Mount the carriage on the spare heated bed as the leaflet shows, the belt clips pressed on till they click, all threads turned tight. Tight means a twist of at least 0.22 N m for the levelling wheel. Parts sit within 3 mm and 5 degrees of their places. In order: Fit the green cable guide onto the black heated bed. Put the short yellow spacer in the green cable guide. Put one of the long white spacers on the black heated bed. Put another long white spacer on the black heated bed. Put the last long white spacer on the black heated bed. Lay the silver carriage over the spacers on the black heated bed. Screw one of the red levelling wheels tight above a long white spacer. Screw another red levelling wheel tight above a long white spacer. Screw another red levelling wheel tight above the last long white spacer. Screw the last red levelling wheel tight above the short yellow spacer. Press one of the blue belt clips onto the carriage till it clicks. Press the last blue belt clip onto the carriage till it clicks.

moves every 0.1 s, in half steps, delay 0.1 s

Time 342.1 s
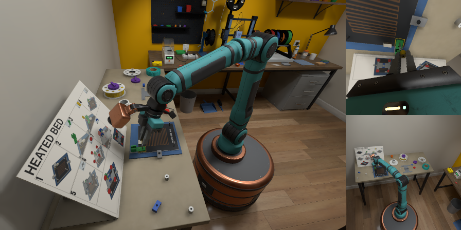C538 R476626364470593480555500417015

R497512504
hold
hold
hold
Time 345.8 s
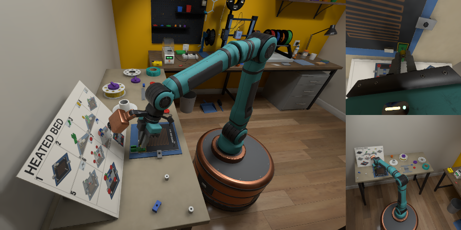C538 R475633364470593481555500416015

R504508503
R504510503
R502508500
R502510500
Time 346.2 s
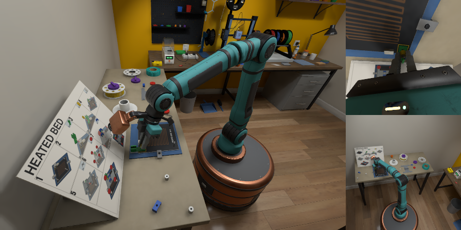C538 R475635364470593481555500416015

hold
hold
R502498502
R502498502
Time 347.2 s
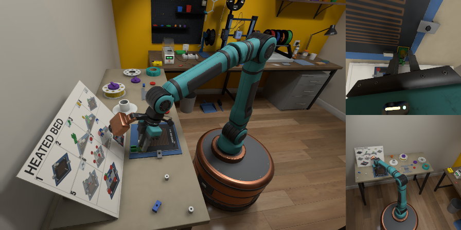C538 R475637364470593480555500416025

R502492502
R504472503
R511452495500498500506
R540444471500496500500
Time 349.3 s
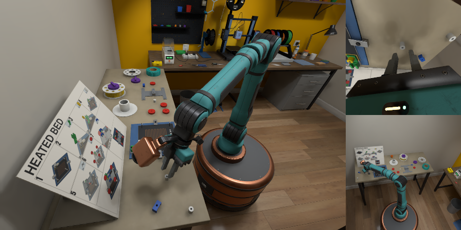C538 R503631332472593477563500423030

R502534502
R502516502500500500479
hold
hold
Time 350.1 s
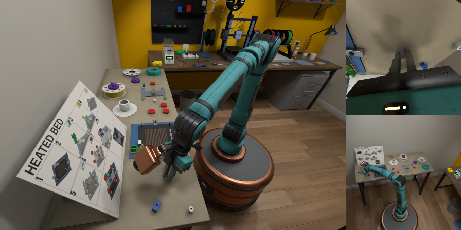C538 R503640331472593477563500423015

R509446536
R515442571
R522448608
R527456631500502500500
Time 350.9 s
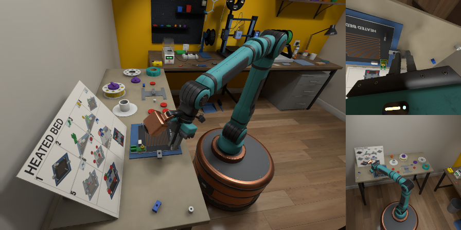C538 R508626360472593477563499422015

R514506562502502500500
R508514533
R504516513
R503510504
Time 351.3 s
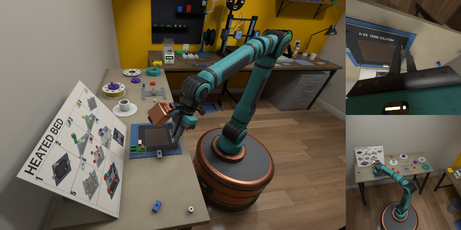C538 R510627370472593478562500422015

hold
hold
R502498500
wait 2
R502498500
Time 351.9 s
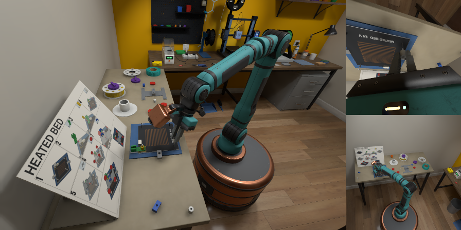C538 R510629370472593478562500421015

R502502500
R502506500
R502508502
R502510502
R502512502
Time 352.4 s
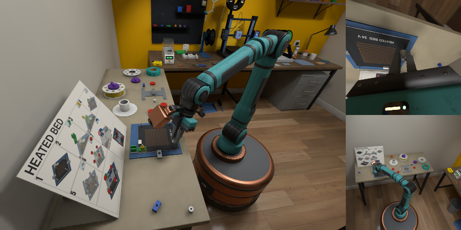C538 R510630370472593478562500422015

R502512500
R502512500
R502512500
R502512502
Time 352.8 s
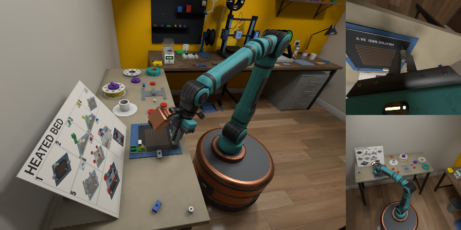C538 R510632370472593478562500421015

R502514502
R502498502
hold
hold
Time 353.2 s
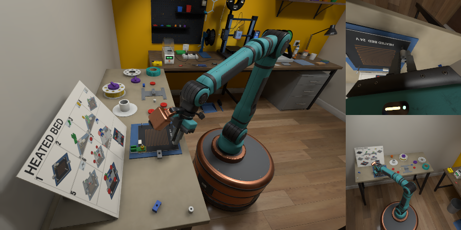C538 R510632370472593478562500422015

R502494500
hold
hold
hold
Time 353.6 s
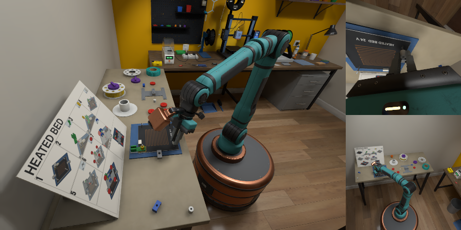C538 R510632370472593478562500421015

R504498501498500502500
R504500501
R504500503
hold
R499498504
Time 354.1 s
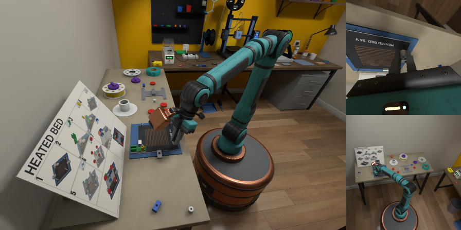C538 R510633370471593477562500422015

R500498502
R498498500
hold
R500498498
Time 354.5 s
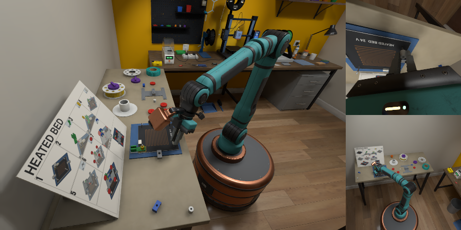C538 R510633370472593477562500422015

R502500498
R502502498
R502506500
R502508500500500500500
R502510502
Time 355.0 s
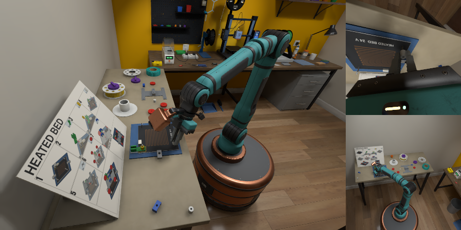C538 R510633370471593477562500421015

R502510500
R502510500
R502510500
R502512500
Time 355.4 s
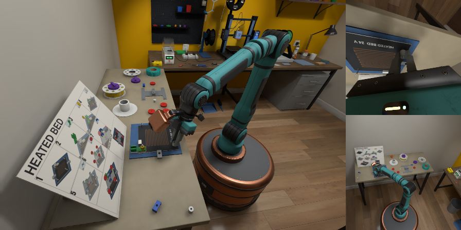C538 R510635370472593477562500421015

R502512502
R502508502
hold
R502500500
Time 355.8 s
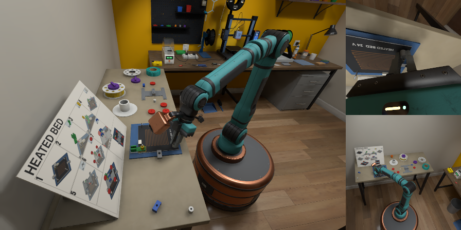C538 R510637370472593477562500421015

R502498500
hold
hold
R502498500500500500510
R502498500500500500509
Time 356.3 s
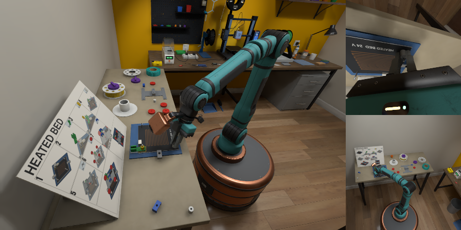C538 R510638370472593478562500421016

hold
R502496502
R502484502
R502464502
R503440492500500500506
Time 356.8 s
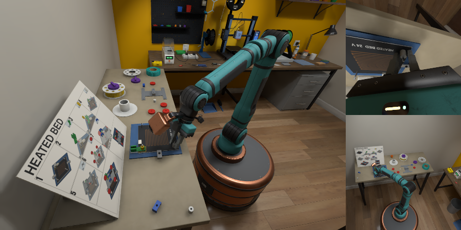C538 R510638370472593478562500421024

R507420479500498500500
R513420447500496500500
R518436412500492500500
R524460378500490500500
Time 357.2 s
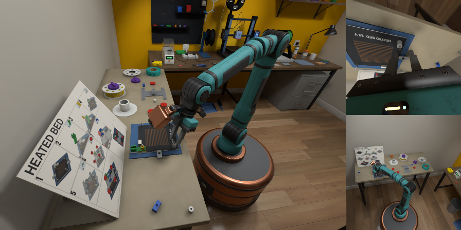C538 R511627367472593477563500422030

R527482356500488498500
R531492347500488498500
R531496343500486498500
R531498343500486498500
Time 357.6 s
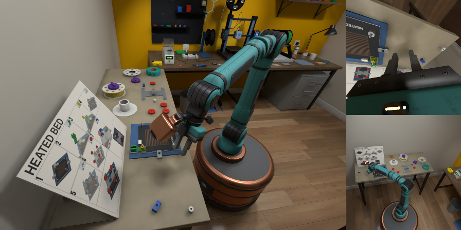C538 R515622345474594477567500426030

R531498343500486498500
R530502349500488498500
R529508361500488498500
R525520390
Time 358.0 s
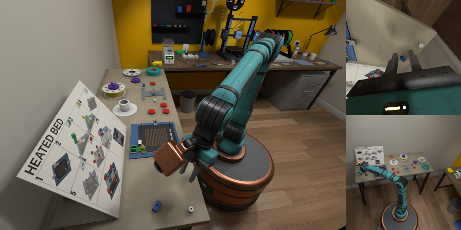C538 R519622322476594476572500431030

R518534426498494500500
R511538461498496500500
R506532485
R503522496
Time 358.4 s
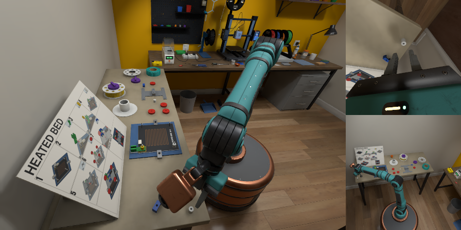C538 R523626305478594475575500434030

R502510500
hold
hold
hold
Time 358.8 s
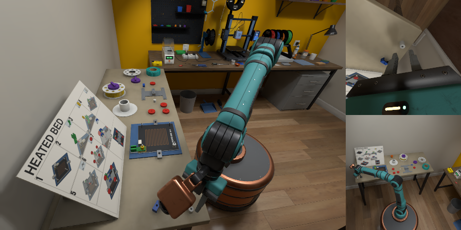C538 R523630304478594475576500435030

R502518500
R502540500
R502554500
R504552501
R504534503
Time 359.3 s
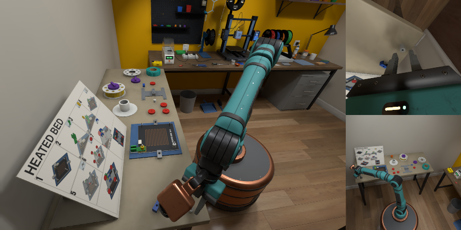C538 R523634303478594475576500435030

R504518503500500500479
R502506502
hold
hold
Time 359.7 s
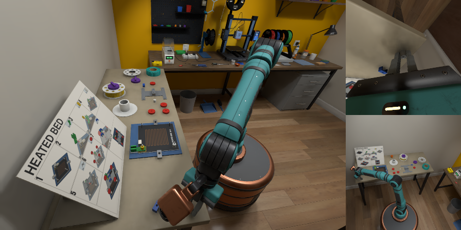C538 R523640304478594475576500435015

R502494500
R501476504
R502454512
R507446551500504500500
R512452594500506500500
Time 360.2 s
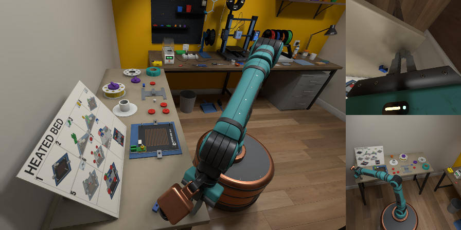C538 R523638304479594475576500435015

R514464635500510500500
R513474657500512500500
R510482667502512500500
R501484672502512500500
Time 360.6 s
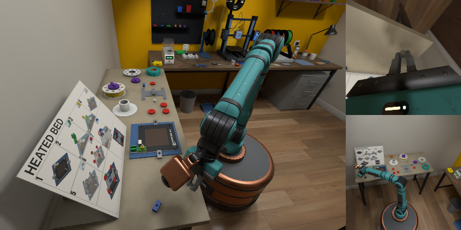C538 R524631322478594475573499431015

R493484673502512500500
R485484672502512500500
R477484670502512500500
R471484670502512500500
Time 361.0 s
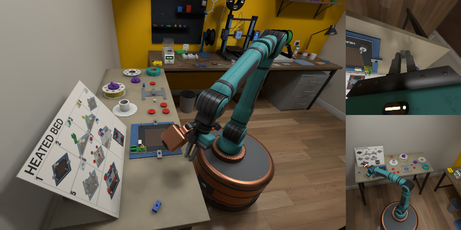C538 R523629350476594477568499427015

R461484668502512502500
R453484667502512502500
R444484662502512502500
R437486653502512500500
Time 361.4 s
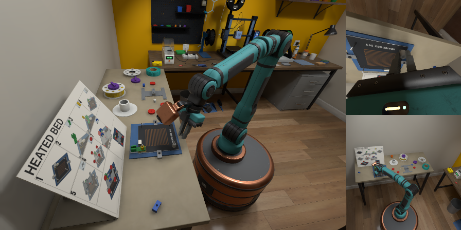C538 R517627377475594478563499422015

R440490633502512500500
R447496610502510500500
R464510574
R480520542
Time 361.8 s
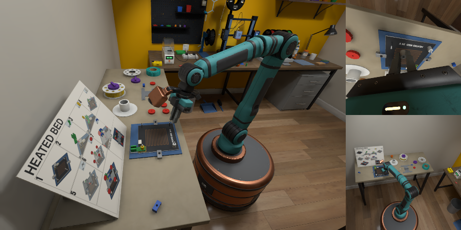C538 R508625397474594480558499419015

R492520517
R497512506
R500504502
hold
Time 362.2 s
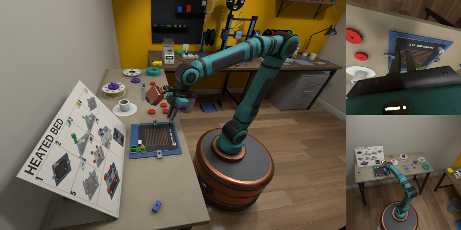C538 R504628405473594481557500418015

hold
hold
R502500500
R502502500
R502506500
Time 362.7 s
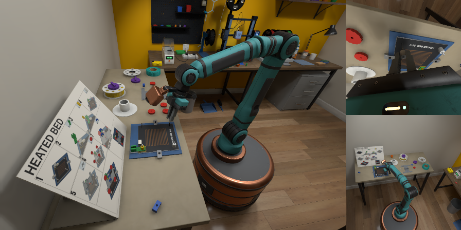C538 R504629405473594481557500418015

R502510500
R502512500
R502512500
R502512500
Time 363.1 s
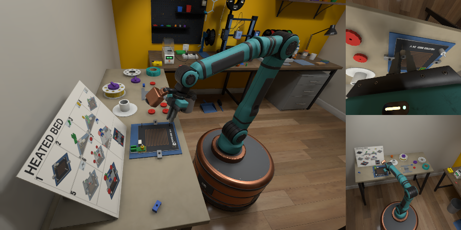C538 R504631405473594481557500418015

R502512500
R502512500
R502512500
R502512500
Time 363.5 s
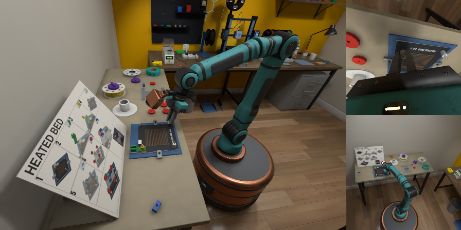C538 R504633404473594481557500418015

R502512500
R502512500
R502512500
R502512500
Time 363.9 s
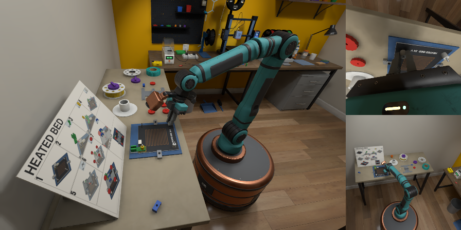C538 R504635404473594481557500418015

R502512502
R502510502
hold
R502500500
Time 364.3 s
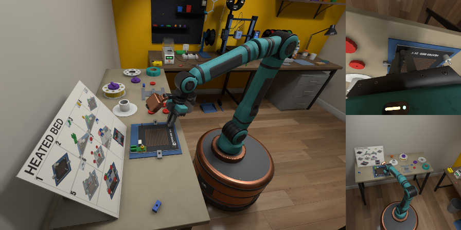C538 R504638405473594481557500418015

hold
hold
R502498500500500500510
R502498500500500500509
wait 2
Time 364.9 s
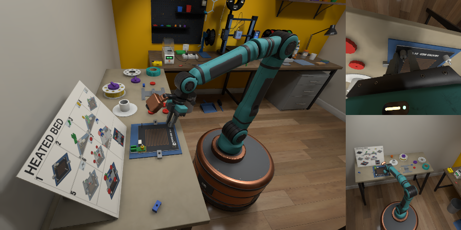C538 R504638405473594481557500418024

R502484500
R502462502
R496436512500506502506
R490416531500514502500
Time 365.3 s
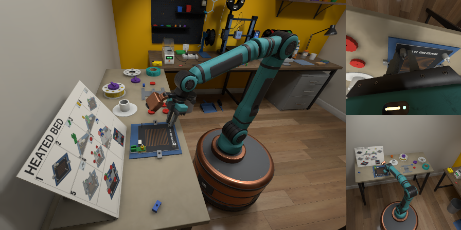C538 R504635405473594481557500418024

R477420564500530502500
R460440604499548504500
R448466636499564504500
R439484655499572506500
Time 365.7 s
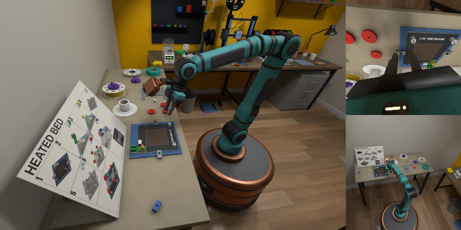C538 R501624413470594485545500411030

R438492663499576506500
R438496665501578506500
R440500662501576506500
R443504654503572504500
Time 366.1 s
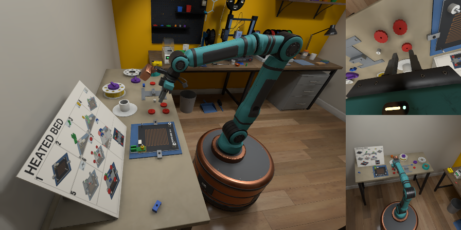C538 R489622441463593499499499400030

R455518629503560504500
R467534593504544503500
R483542554504526503500
R493538525
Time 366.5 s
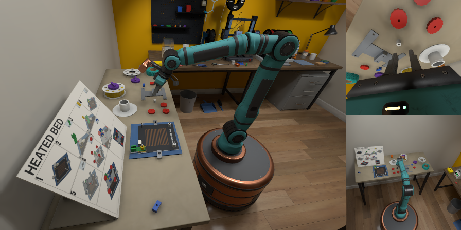C538 R481625461464592512468499405030

R499528510
hold
hold
hold
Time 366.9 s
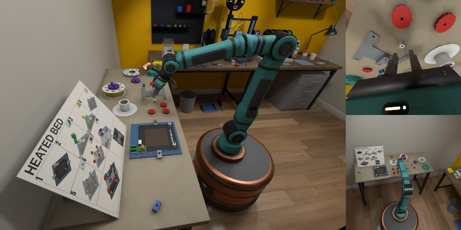C538 R480630463463592514465500406030

hold
hold
hold
R502498498
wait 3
R500520500
R500542502
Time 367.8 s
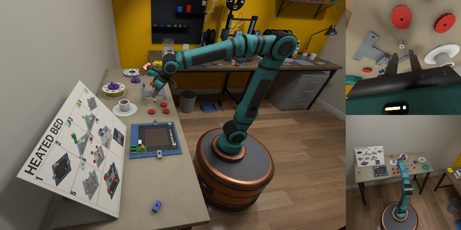C538 R480630463463592514465500406030

R500556502
R500552502
R502534500
R502518500500500500479
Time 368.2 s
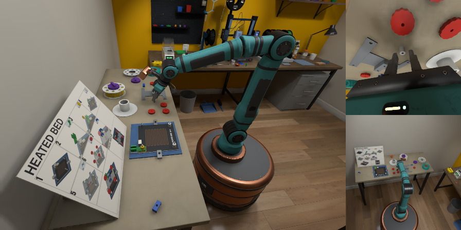C538 R480638463464592514465500406030

hold
hold
hold
R502494500
R500476498
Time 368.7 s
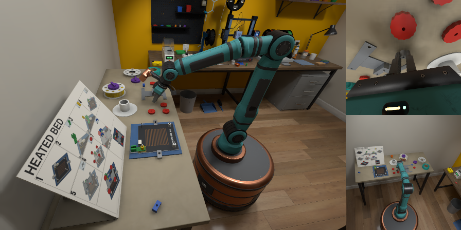C538 R480640463464592514465500406014

R500454488500498500500
R493444449500488500500
R484450405500476500500
R476460364500466502500
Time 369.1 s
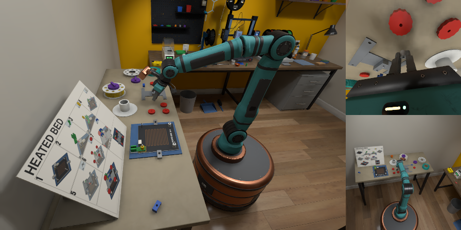C538 R480635461463592514466500406014

R473470341498460502500
R470472329498458500500
R471476327498456500500
R471476325498456500500
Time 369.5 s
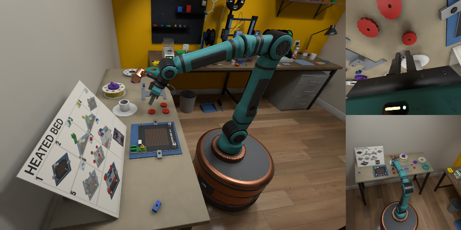C538 R476629438461592506486501401014

R474478331498456500500
R478482350496462499500
R480488374496468499500
R487504416498478502500
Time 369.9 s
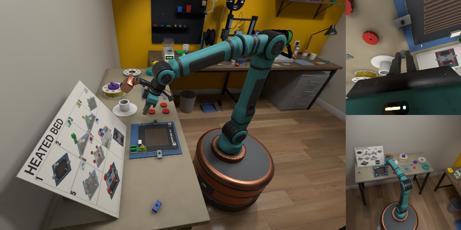C538 R471626410461592497510501400014

R494518455
R498518482
R501512496
R502504500498500500500
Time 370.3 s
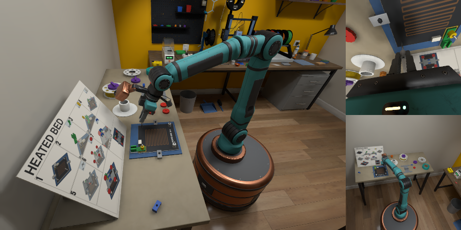C538 R470628399461592493519501402014

hold
hold
hold
hold
